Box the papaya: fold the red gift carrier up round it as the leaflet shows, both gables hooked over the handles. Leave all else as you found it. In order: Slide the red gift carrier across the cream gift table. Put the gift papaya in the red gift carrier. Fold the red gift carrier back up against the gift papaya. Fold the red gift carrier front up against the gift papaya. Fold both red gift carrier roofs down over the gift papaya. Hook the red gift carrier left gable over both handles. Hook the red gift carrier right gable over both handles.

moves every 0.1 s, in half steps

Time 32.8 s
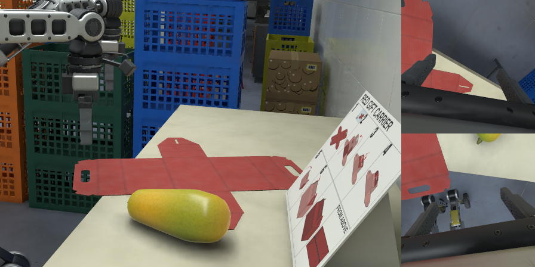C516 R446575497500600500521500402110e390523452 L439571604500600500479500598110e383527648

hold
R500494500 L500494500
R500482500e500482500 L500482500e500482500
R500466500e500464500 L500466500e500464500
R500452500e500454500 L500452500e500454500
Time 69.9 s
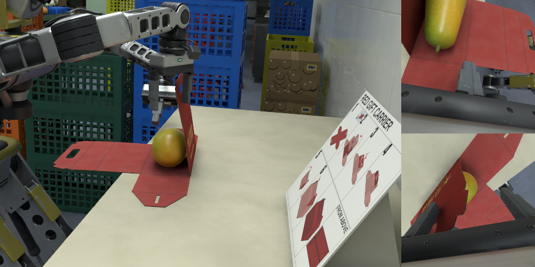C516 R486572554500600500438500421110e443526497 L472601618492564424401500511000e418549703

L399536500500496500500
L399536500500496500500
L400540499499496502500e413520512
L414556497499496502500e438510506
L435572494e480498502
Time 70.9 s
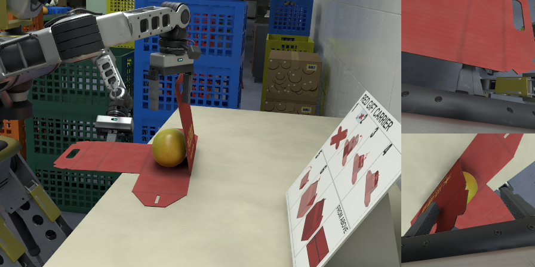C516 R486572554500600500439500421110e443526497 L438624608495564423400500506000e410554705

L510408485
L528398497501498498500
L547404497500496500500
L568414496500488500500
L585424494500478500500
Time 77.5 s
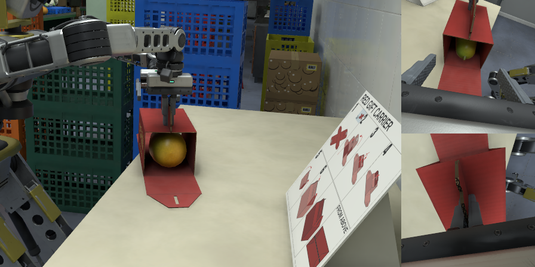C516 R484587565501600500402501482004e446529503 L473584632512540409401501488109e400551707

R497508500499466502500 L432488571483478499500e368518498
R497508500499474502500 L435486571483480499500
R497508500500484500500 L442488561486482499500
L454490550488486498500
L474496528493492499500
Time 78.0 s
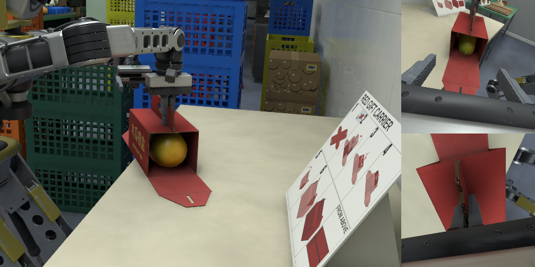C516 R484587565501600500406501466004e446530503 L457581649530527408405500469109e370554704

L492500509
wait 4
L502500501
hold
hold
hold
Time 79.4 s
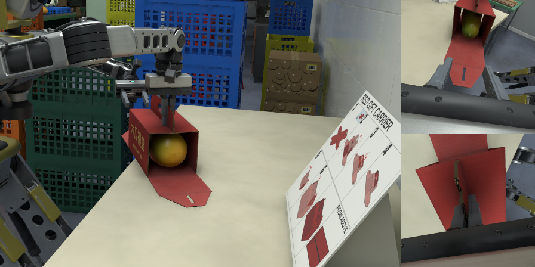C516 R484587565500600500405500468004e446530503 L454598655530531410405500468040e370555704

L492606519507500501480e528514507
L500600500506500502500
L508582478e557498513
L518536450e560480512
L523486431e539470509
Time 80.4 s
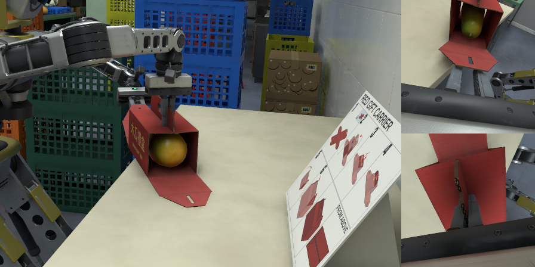C516 R484587565500600500405500468004e446530503 L459598641530535411405500468020e378550706

L520418437494500498500
L525428425493500497500
L528438417490500497500
L529454413488500496500
L529466413488500496500
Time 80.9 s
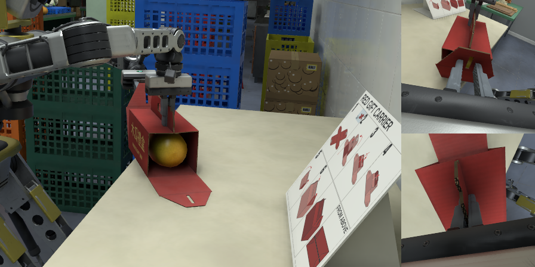C516 R484587565500600500405500468004e446530503 L465580620530528409405500469020e388550707

L526482423488500496500
L522494438490500497500
L516504459
L510508472
L507510482
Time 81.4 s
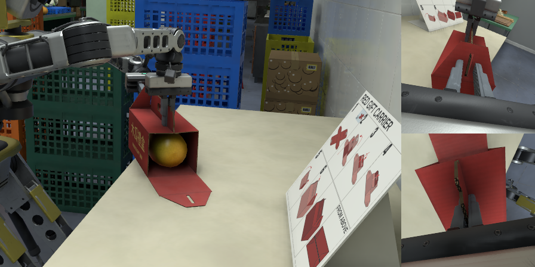C516 R484587565500600500405500468004e446530503 L470578606531521407405500469020e403551707

L505512484
L503510490
L501508496500500500500
R499508502
hold
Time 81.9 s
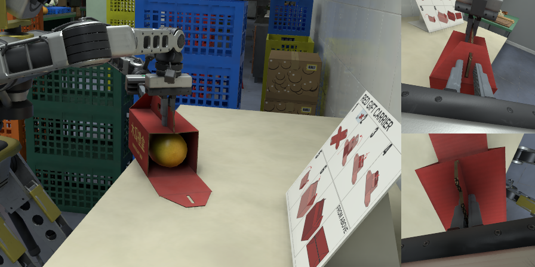C516 R484587565500600500405500468004e446530503 L471579604531521407405500468020e405552706

hold
L502508494
L503508493
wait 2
R499502502
R499496502 L501508496
L492504522
R499496502500502500500 L481498555502500501540
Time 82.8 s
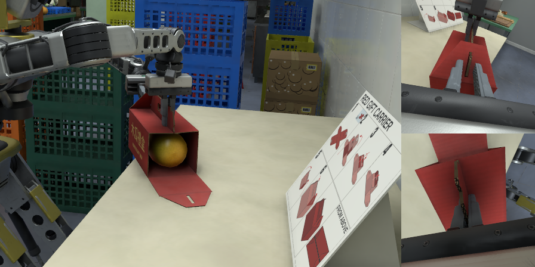C516 R484587565500600500405500468004e446530503 L470579606531521407405500469020e404551707

R499496502500516500500 L473492584500500500540e408496508
R500496500500534500500e497488503 L469494596502500501540e399500500
R501496498500556500500 L468500600504500501540
R501496498500574500500 L465508600504502501540
R500498500500588500500 L465514600504502501513
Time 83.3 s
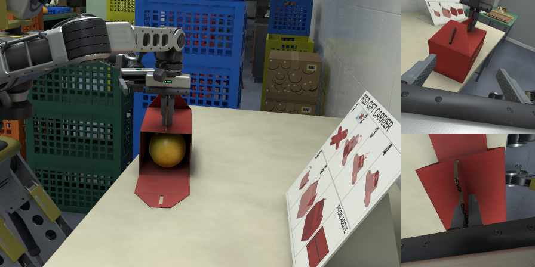C516 R484587565500600500400500498004e446528503 L463578627531523408405500468108e379551706

R500498500500598500500 L467512597504500501500
R500498500500604500500 L471510587
R500498500500604500500e493478505 L477508569503500503500
R499498502500604500500 L487506541
R499498502500604500500
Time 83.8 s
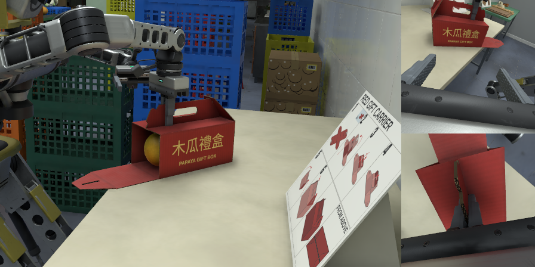C516 R484587565500600500445500583004e444523505 L456581650531526408405500468110e369549703

R500498500500604500500
R501498498500606500500
R500498500500606500500
R500498500500602500500e491476511
R500498500500594500500
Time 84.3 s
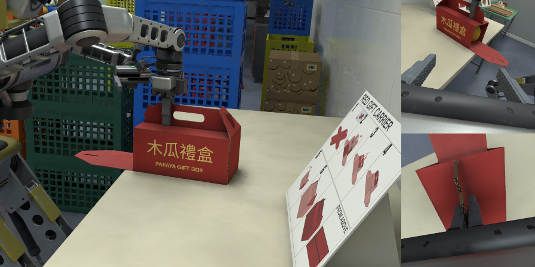C516 R484587565500600500528500596004e443519507 L456581650531526408405500468110e369549703

R498498499500584500500
R498498499500568500500
R497498503500554500500
R495500516500544500500
R488500534500536500500
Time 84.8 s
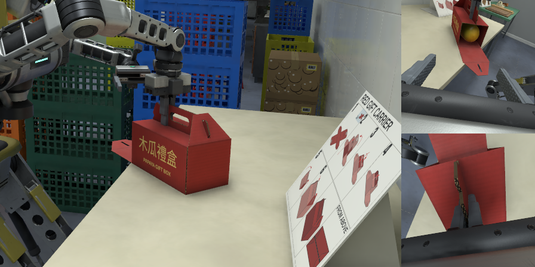C516 R483587566500600500582500557004e442515509 L456581650531526408405500468110e369549703

R480498556500532500500
R475498572500528500500
R470498584500524500500 L499500502
R470498584500520500500
R475500572500512500500
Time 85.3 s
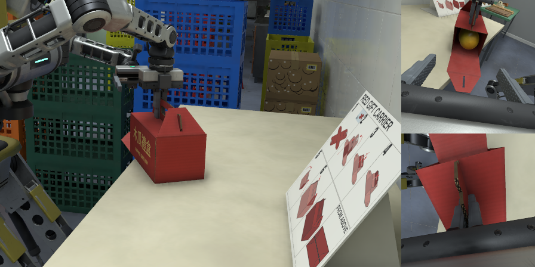C516 R477587584500600500594500534004e442513524 L455581650531526408405500468110e369549703

R481500555500506500500
R489500530
hold
R499500502
hold
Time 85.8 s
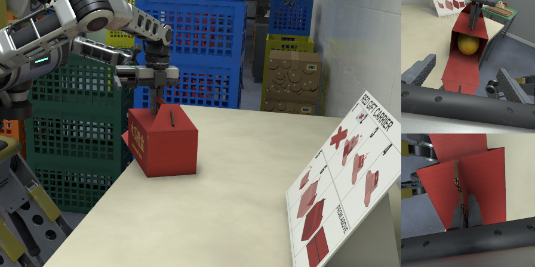C516 R474587592500600500595500532004e442514530 L455581650531526408405500468110e369549703

L499506502500500500460
R500498500 L497532510503500500460
L494564521506502502460
L490588528507502503500e515510507
L489600530509500502500e519512508
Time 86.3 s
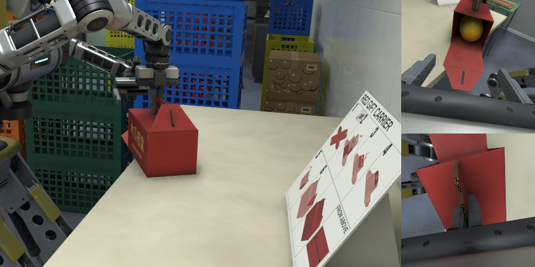C516 R474587592500600500595500532004e442514530 L454593653529529409405499469110e371550704

Re501502498 L490606525509500502500e528514507
Re497492503 L492606519507500503460
L500600500506500502460
L508584478503500500460e568504511
L518536450503500500480e555492509
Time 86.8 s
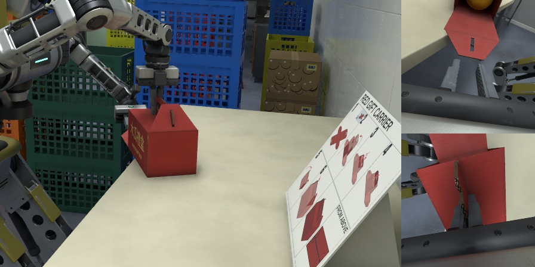C516 R474587592500600500595500532004e441513530 L454620654529534410405500469030e383553707

L521486432e527488504
L516436446
L510408469
R498498506 L510396469
L513398456497500500500
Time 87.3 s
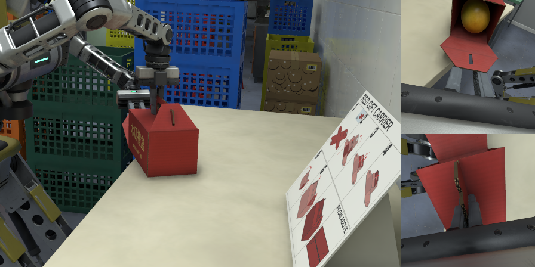C516 R474586591500600499595500532004e441513530 L458601643530535411405500468020e380549706

L517406441
L520416431496502499500
L523426424493502497500
L528438417490500497500
L529452413488500496500
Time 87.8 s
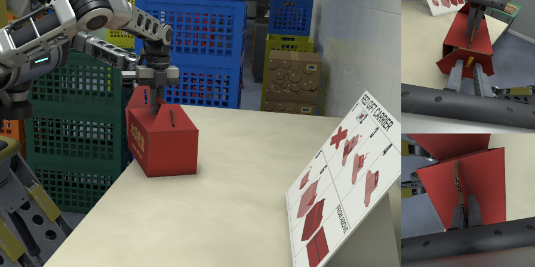C516 R474586592500600500595500532004e441513530 L463583625529530409405500469020e385548707

L528466415488500496500
L525480425488498496500
L519490438490498497500
L514500457494500498500
L510506472
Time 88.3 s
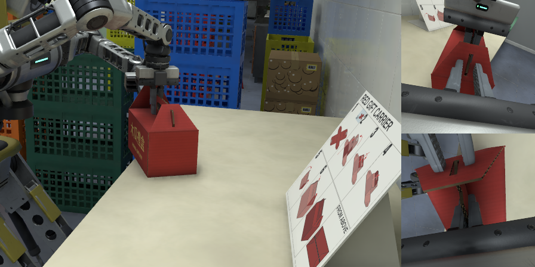C516 R474586592500600500595500532004e441513530 L470578606530521407405500469020e402551707

L507510482
L504512485
hold
L501508496
hold
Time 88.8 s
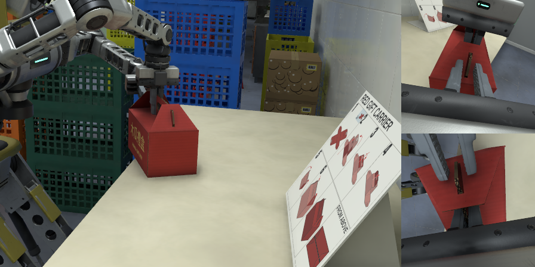C516 R474586592500600500595500532004e441513530 L470579604531521407405500469020e405551706

hold
L493496525
R499498502500502500500 L481486555502500501540
R506498499500508500500 L475470578500500500540
R514498499500516500500 L472460585500500500540e403494501
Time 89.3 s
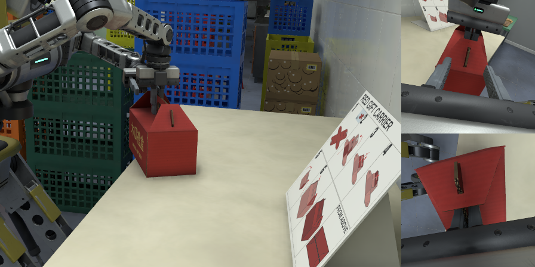C516 R475586592500600500596500529004e441513531 L466575616531521407405500469068e394549707

R525498495500524500500 L472450585500500500540
R531498494500530500500 L473446581500500500540
R533498494500532500500 L477450569500502500513
R531498494500532500500 L481458555
R531498494500530500500 L489476530
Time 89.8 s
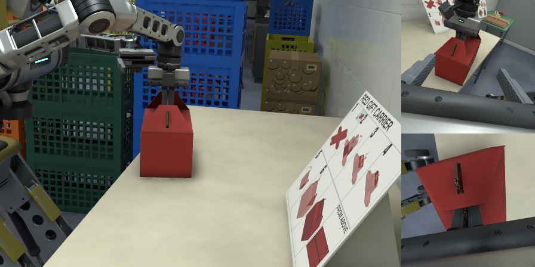C516 R483586591500600500600500503004e442515533 L460562634531521407405500469110e375548705

R531498494500530500500 L497490510
R527498496500526500500
R520498498500520500500 L500500500
hold
R504498498
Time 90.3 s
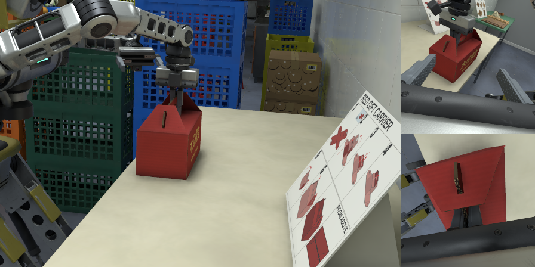C516 R488586590500600500599500486004e443518535 L460562635530521407405500469110e374548705

R501498498500502500500
hold
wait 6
R500496500500500500540
R500490500500500500540
R499466502500500500529
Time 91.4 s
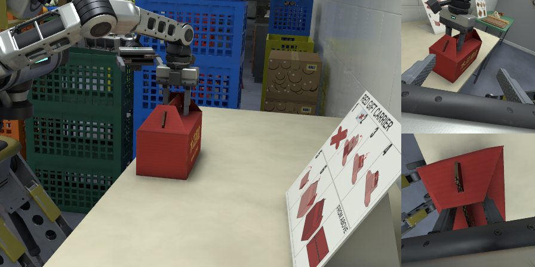C516 R488585590500600500599500486045e443517535 L460562635530521407405500469110e374548705

R498440499500500500540
R497418495500500500540
R492412488500500500530
R480422468
R465436448
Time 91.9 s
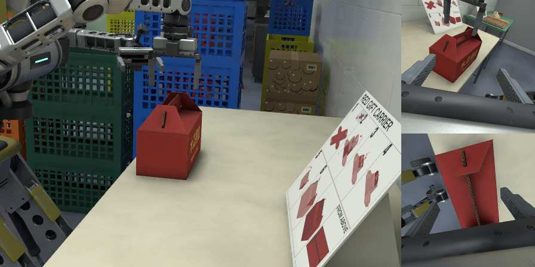C516 R485564585500600500599500486110e438509532 L460562635530521407405500469110e374548705

R457446432 L498498499
R456452431
R461462437
R468472451
R481484472
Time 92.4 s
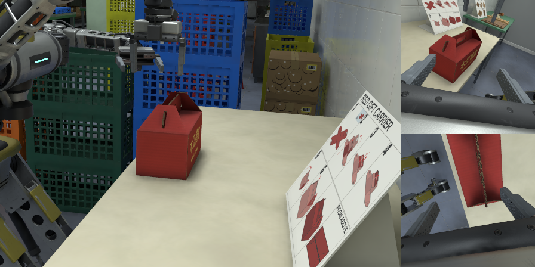C516 R475554569501600500599500486110e430498514 L460562635530521407405500469110e374548705

hold
hold
hold
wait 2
R500502500
hold
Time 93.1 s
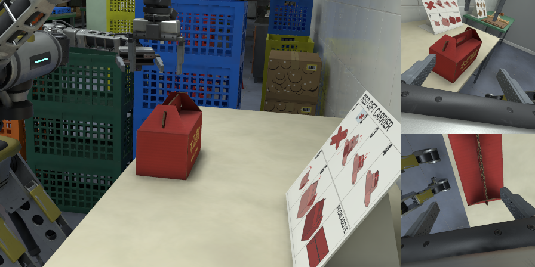C516 R475554569500600500599500486110e429498513 L460562635530521407405500469110e374548705

hold
hold
hold
hold
hold
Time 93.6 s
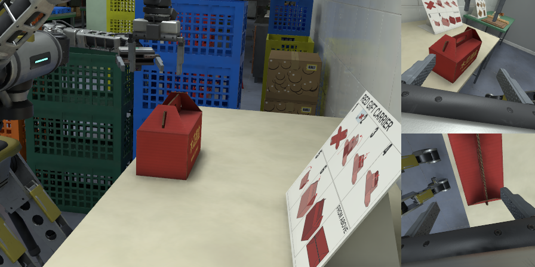C516 R475554569500600500599500486110e429498513 L460562635530521407405500469110e374548705

hold
hold
hold
hold
hold
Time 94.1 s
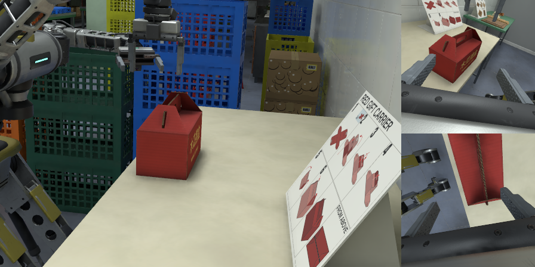C516 R475554569500600500599500486110e429498513 L460562635530521407405500469110e374548705

done
